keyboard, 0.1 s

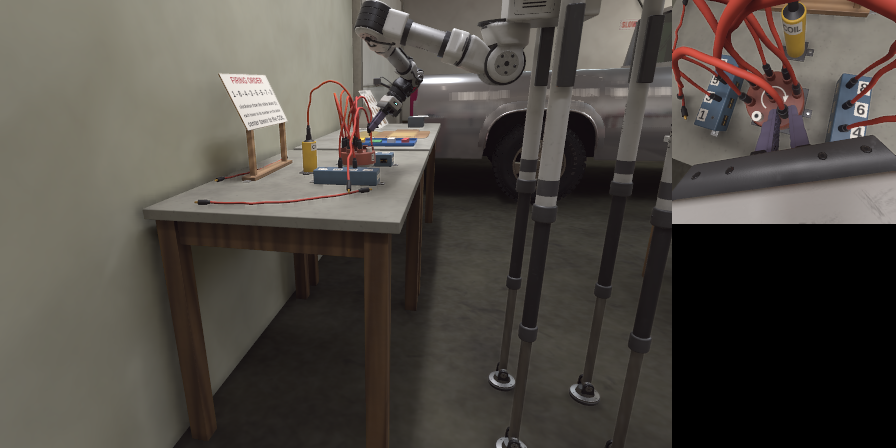R 124 143 1551, -64 76 -10, -17 -1 99, 14. Base. Camera 1102, -1 31 95, 100 3 0

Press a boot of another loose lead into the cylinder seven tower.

> a3 f4 w3 e1 x14
